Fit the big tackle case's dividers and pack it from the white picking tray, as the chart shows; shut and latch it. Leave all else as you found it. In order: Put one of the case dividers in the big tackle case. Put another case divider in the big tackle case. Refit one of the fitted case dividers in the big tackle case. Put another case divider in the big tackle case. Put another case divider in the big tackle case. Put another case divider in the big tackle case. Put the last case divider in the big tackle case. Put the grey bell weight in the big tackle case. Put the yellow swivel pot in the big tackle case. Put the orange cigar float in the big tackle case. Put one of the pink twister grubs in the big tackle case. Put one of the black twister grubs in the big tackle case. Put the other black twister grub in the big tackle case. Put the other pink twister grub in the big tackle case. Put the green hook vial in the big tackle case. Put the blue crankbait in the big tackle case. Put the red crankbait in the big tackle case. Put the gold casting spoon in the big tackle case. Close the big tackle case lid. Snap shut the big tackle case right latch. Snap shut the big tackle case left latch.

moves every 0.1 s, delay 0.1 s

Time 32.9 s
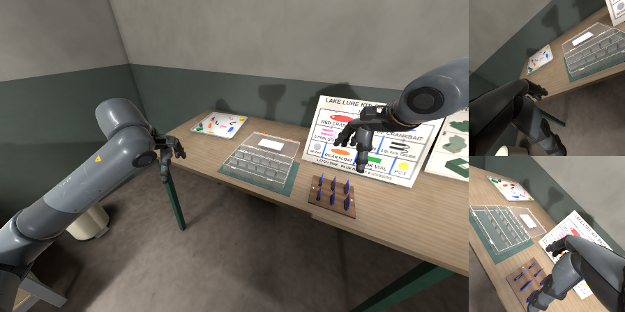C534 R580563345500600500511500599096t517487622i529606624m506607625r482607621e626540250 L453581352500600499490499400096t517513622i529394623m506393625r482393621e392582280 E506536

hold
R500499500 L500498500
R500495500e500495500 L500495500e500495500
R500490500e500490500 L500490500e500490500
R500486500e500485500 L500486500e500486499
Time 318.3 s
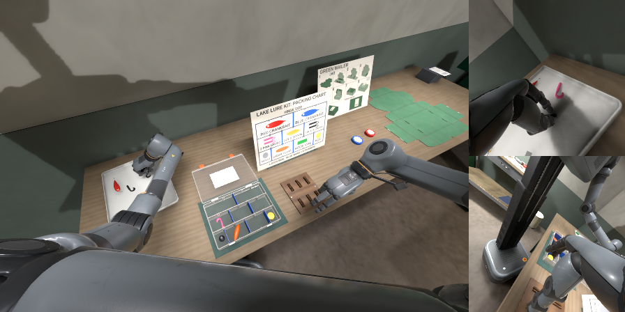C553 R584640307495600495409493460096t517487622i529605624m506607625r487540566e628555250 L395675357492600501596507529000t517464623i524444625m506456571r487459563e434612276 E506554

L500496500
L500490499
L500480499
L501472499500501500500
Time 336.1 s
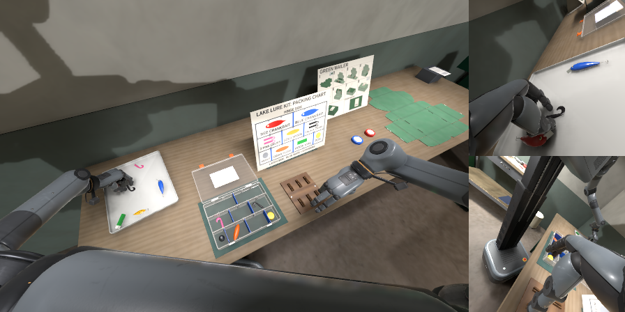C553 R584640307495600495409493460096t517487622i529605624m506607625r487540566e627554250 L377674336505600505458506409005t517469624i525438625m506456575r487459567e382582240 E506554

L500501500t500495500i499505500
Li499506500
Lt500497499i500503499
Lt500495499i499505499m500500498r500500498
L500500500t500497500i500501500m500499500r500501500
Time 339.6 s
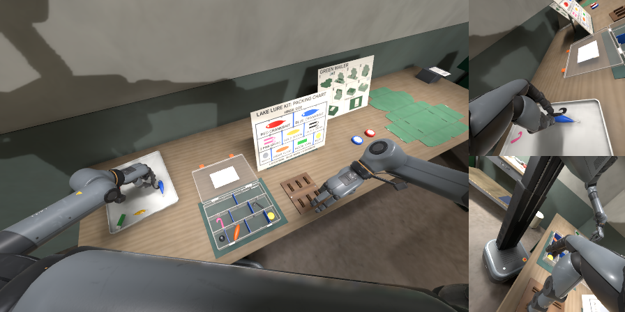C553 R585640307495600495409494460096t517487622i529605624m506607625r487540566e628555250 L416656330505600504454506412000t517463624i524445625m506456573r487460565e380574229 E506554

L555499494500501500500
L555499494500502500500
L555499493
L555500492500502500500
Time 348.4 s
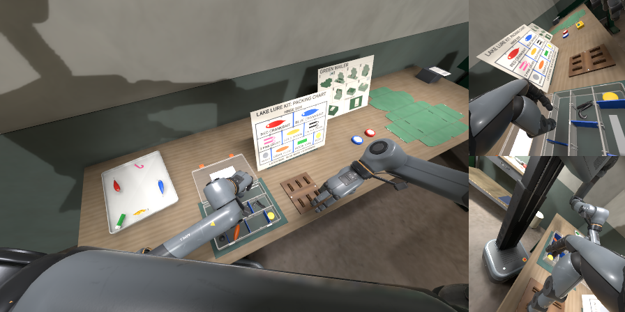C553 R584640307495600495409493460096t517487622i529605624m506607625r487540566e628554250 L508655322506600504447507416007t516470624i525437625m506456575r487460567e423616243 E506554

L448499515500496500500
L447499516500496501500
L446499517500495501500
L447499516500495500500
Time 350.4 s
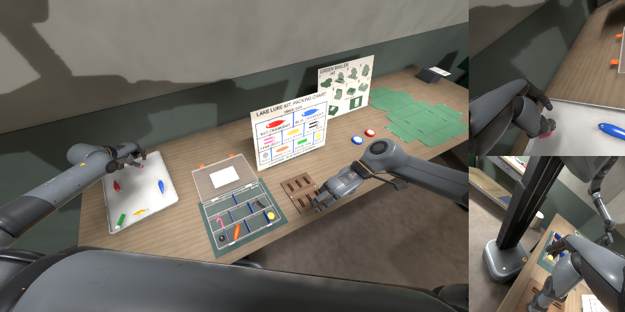C553 R584640307495600495409493460096t517487622i529605624m506607625r487540566e628554250 L393652357505600506480507402008t516471624i525437625m506456575r487460567e379576247 E506554

L454500514500496501500
L459501512500497500500
L467505509500498500500
L477509507
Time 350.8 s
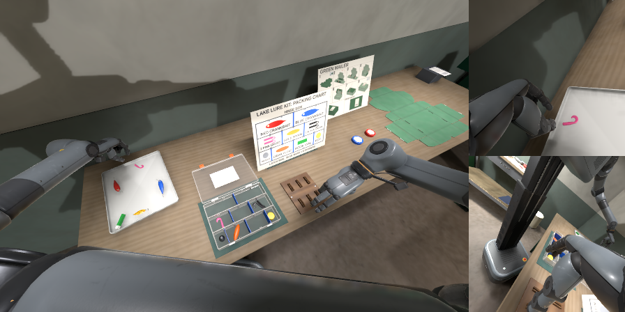C553 R584640307495600495409494460096t517487622i529605624m506607625r487540566e628554250 L373652363504600506485507401008t516471624i525437625m506456575r487460567e379574254 E506554

L488512504
L496511502
L500510500
L501507499
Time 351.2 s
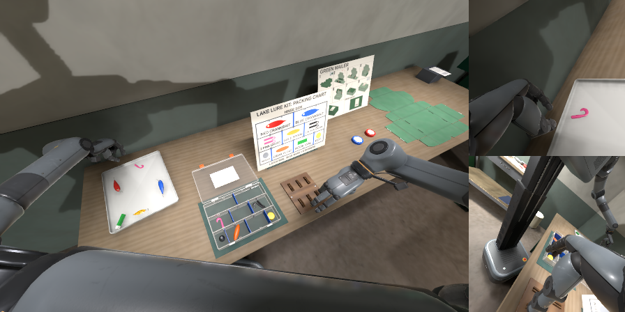C553 R585640307495600495409494460096t517487622i529605624m506607625r487540566e628554250 L366657365504600506486507401008t516471624i525437625m506456575r487460567e382578259 E506554

L500504499
hold
hold
hold
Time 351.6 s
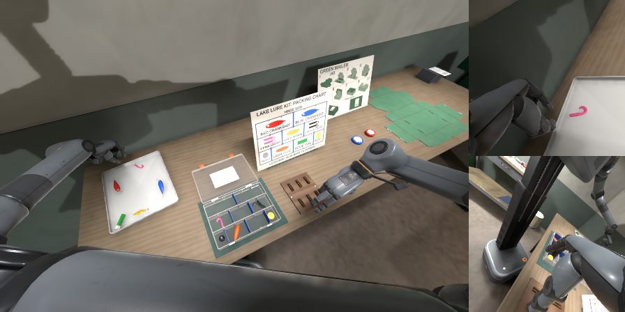C553 R584640307495600495409493460096t517487622i529605624m506607625r487540566e628554250 L366659365504600506486507401008t516471624i525437625m506456575r487460567e382579259 E506554

hold
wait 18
L508507501501501500500t501496499i500502499
L516515501501502500500t501495499i500503499m500500498r500500498
L521522500500503500500t500497500i500501500m500500499r500499500
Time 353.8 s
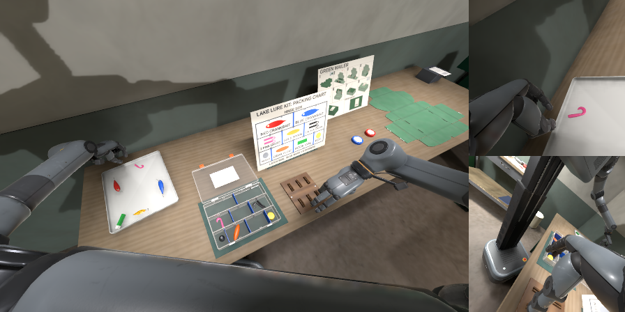C553 R584640307495600495409494460096t517487622i529605624m506607625r487540566e628554250 L369661365504600507485507401006t517469623i525438624m506456575r487460567e382579259 E506554

L520523501500504500500t500498500i500501500m500500498r500500499
L515523501i500501500m500500498r500500498
L508522500t500502500i500500501m500500502r500500501
L503518500m500500502
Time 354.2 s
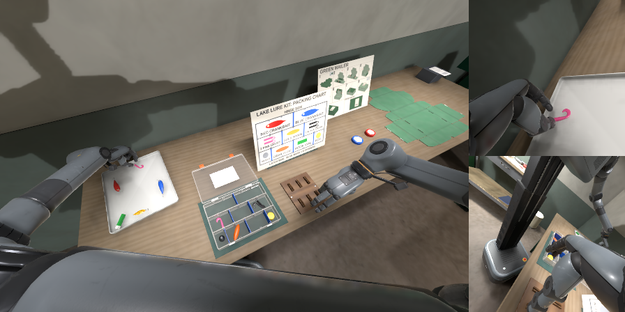C553 R584640307495600495409493460096t517487622i529605624m506607625r487540566e628554250 L376670365504600507481507402002t517466623i525439624m506456572r487460565e386585261 E506554

L501513500r500500502
L500506500
hold
hold
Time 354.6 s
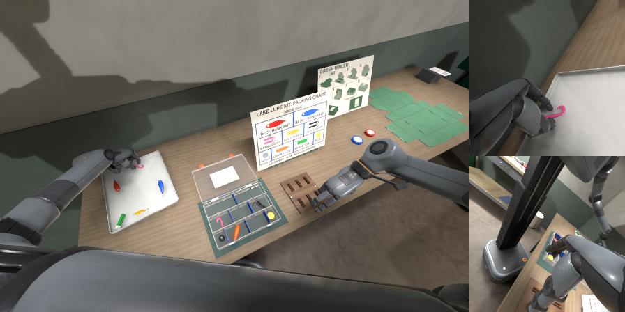C553 R584640307495600495409493460096t517487622i529605624m506607625r487540566e628554250 L376675365504600507481507402004t517468623i525439625m506456575r487459567e388588263 E506554

L500502500
Lt500501501
hold
Lt500502501
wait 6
Lt500503500
hold
hold
hold
L500501499
L500500499t500500501i500505500
Lt500497500i500506499
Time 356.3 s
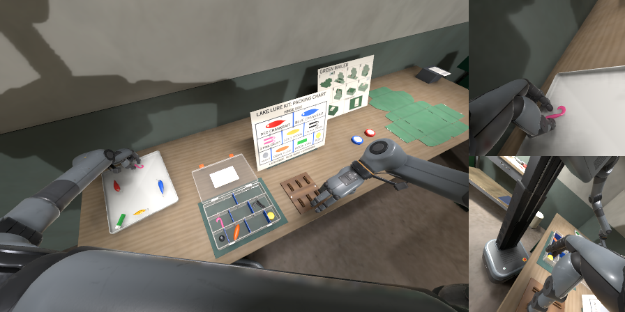C553 R584640307495600495409493460096t517487622i529605624m506607625r487540566e628554250 L376675365504600507481507402005t517469623i525439625m506456575r487459567e388588263 E506554

Lt500496500
Lt500495500
Lt500498499i500503499r500500499
Lt500499499i500503499m500500498r500500498
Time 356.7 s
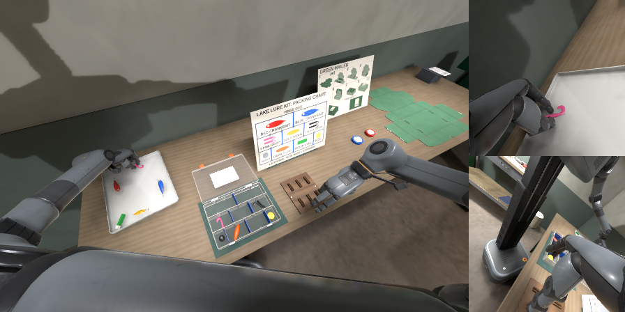C553 R584640307495600495409493460096t517487622i529605624m506607625r487540566e628554250 L376674365504600507481507402000t517466624i524444624m506456575r487459567e388588262 E506554

Lt500499499m500500497r500500497
Li500502500m500500497r500500497
Lm500500498
hold
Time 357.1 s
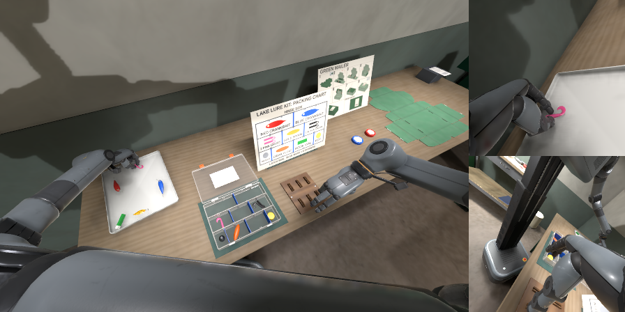C553 R584640307495600495409493460096t517487622i529605624m506607625r487540566e628554250 L376675365504600507481507402000t517465623i524446624m506456572r487459564e388588262 E506554

Lm500500499
hold
hold
hold
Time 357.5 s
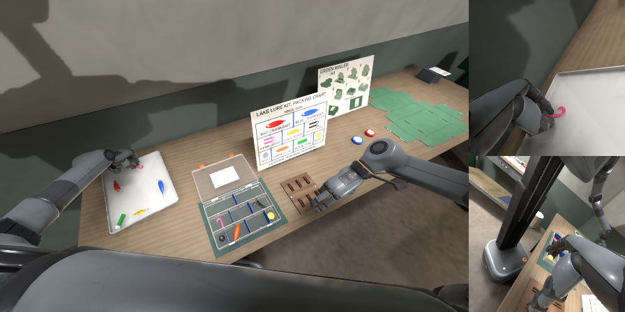C553 R584640307495600495409493460096t517487622i529605624m506607625r487540566e628554250 L376675365504600507481507402000t517465623i524447624m506456571r487459563e388588262 E506554

hold
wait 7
L500496500
L500490500
L500482500
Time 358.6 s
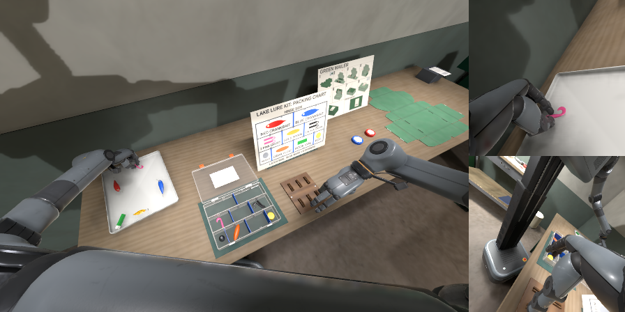C553 R584640307495600495409493460096t517487622i529605624m506607625r487540566e628554250 L376674365504600507481507402000t517465623i524447624m506456570r487459563e388587262 E506554

L501474499e488483492
L504465497500500501500
L510461493
L523468485501501502500
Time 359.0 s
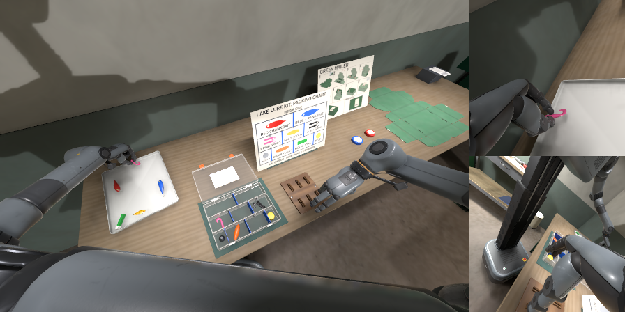C553 R585640307495600495409493460096t517487622i529605624m506607625r487540566e628555250 L377663365503600507481507402000t517465623i524447624m506456570r487459563e383581258 E506554

L536478477502501502500
L544489473502501502500
L546496472502501502500
L546500472501501502500
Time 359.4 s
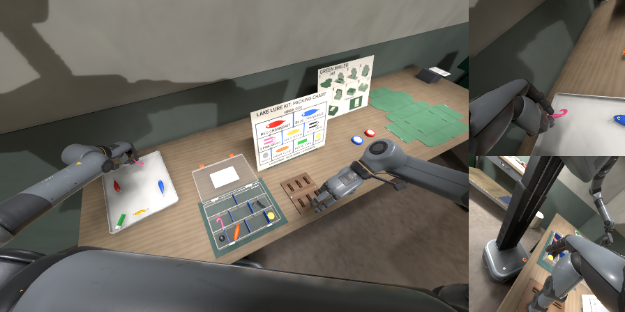C553 R584641307495600495409493460096t517487622i529605624m506607625r487540566e628555250 L390653357500600509480509402000t517465623i524447624m506456570r487459563e379576246 E506554

L545501472501500502500
L545500472502500503500
L546500472502501503500
L546500472502501502500
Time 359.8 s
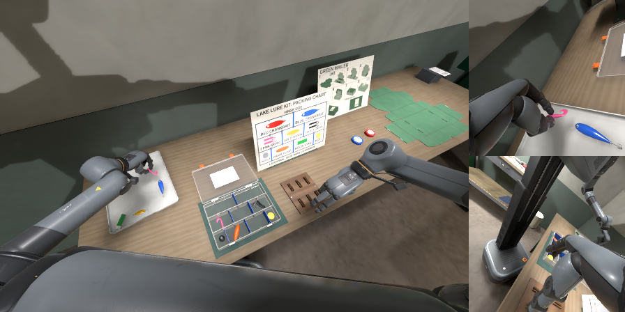C553 R584641307495600495409493460096t517487622i529605624m506607625r487540566e628555250 L410653344496599511479510403000t517465623i524447624m506456570r487459563e385586231 E506554

L546500472502501502500
L545500472501500502500
L545500472501500502500
L545500472502501502500
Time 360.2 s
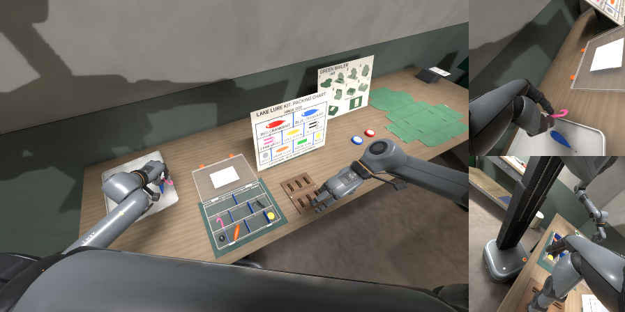C553 R584641307495600495409493459096t517487622i529605624m506607625r487540566e628555250 L430652332493599514477512403000t517465623i524447624m506456570r487459563e396595220 E506554

L546500472502501503500
L545500472501501503500
L545500472501501502500
L545500473502501502500
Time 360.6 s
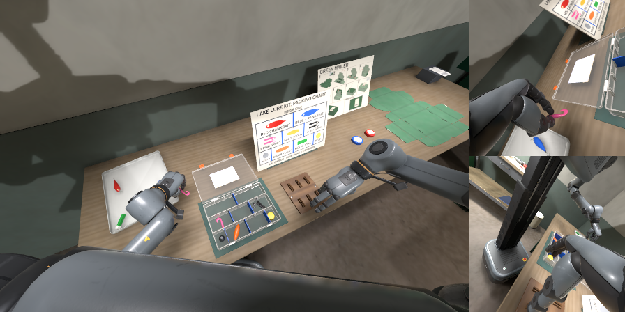C553 R584641307495600495409494459096t517487622i529605624m506607625r487540566e628555250 L449652320489598517476514404000t517465623i524447624m506456570r487459563e409601210 E506554

L545500473502500502500
L545500473502500502500
L544501473501501502500e526500484
L540502475501501502500e521499488
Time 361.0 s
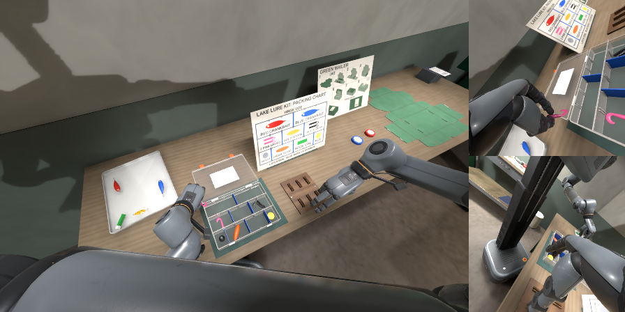C553 R584641307495600495409494459096t517487622i529605624m506607625r487540566e628555250 L469652309486597520475516404000t517465623i524447624m506456570r487459563e423603201 E506554

L534503479501501502500
L526506484
L519510488
L510512494
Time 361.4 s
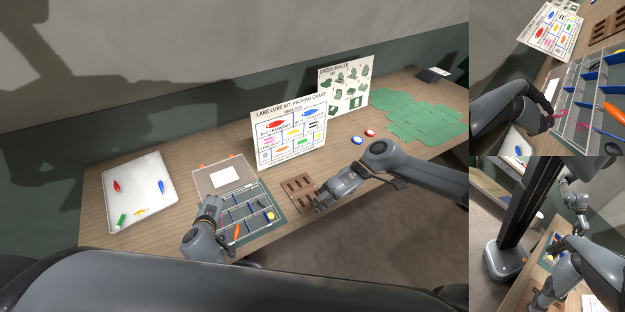C553 R584640307495600495409493459096t517487622i529605624m506607625r487540566e628555250 L484653300483596521473516405000t517465623i524447624m506456570r487459563e431602196 E506554

L503511498
L500508500
L500506500
L499504500
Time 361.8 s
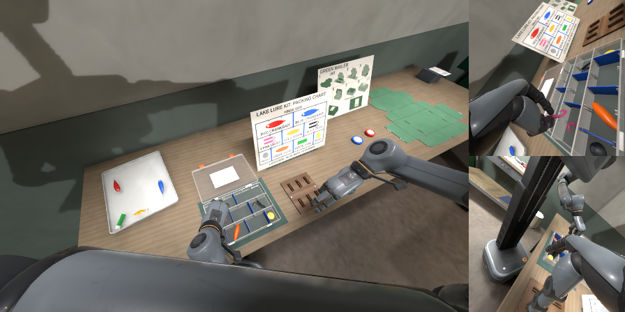C553 R584640307495600495409493459096t517487622i529605624m506607625r487540566e628554250 L487657298484596521473516405000t517465623i524447624m506456570r487459563e433602196 E506554

hold
hold
hold
hold
L500500500
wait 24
L500501500
L500507500
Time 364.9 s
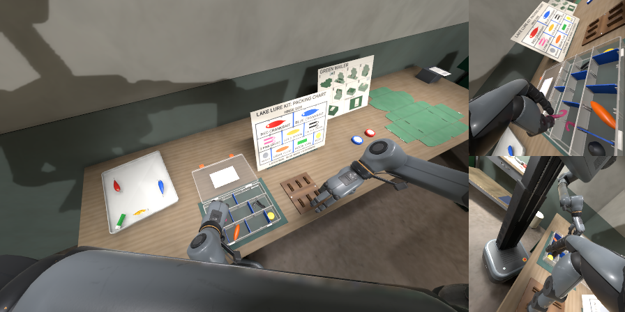C553 R584640307495600495409493460096t517487622i529605624m506607625r487540566e628554250 L487658298484596521473516405000t517465623i524447624m506456570r487459563e433602196 E506554

L501514500
L501519499
L501519499
L501517500
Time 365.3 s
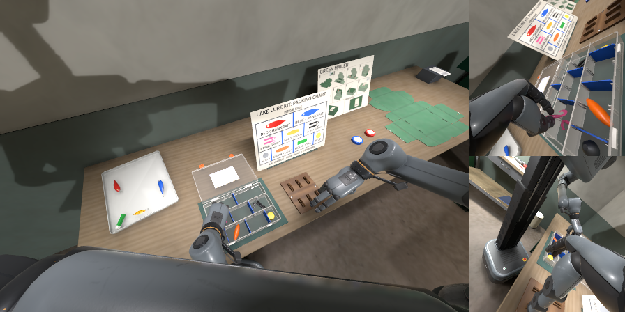C553 R584640307495600495409493460096t517487622i529605624m506607625r487540566e628554250 L487663298484596521473516405000t517465623i524447624m506456570r487459563e433603197 E506554

L501513500
L500508500t500500501i500499500m500500501
L500505500t500502501i500495501m500500503r500500502
Lt500503501i501493501m500500504r500500504
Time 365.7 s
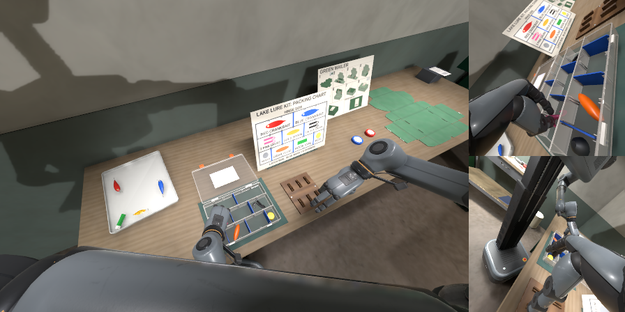C553 R584640307495600495409493460096t517487622i529605624m506607625r487540566e628554250 L487669298484596521473516405000t517465623i524447624m506456571r487459563e433604198 E506554

hold
Lm500500502
Lt500501500
hold
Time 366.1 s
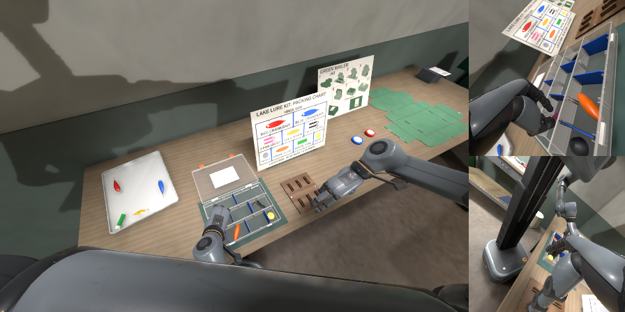C553 R584640307495600495409493460096t517487622i529605624m506607625r487540566e628554250 L487670298484596521473516405003t517468624i525440625m506456575r487459567e433604199 E506554

hold
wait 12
L500494500
L499487500
L496477500
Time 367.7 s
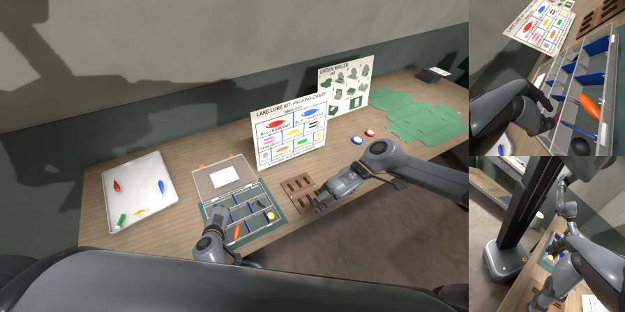C553 R584640307495600495409493460096t517487622i529605624m506607625r487540566e628555250 L487668298484596521473516405003t517468624i525440625m506456575r487459567e433604198 E506554

L490470503
L475473508498501500500e483495499
L460481513496501501500e472496506
L451489517493502501500
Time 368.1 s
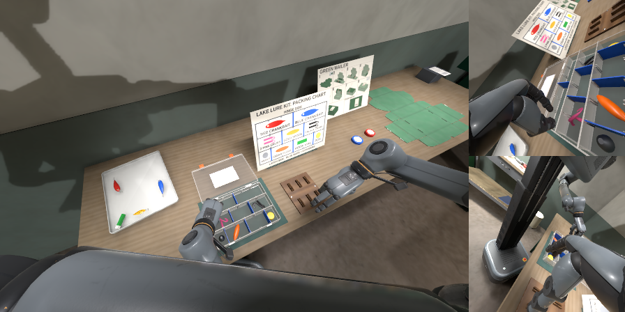C553 R584640307495600495409493459096t517487622i529605624m506607625r487540566e627554250 L479657300484597519472514405003t517468624i525440625m506456575r487459567e429602197 E506554

L448496518490503500500
L448499519490503500500
L448500518490503501500
L449500517490503501500
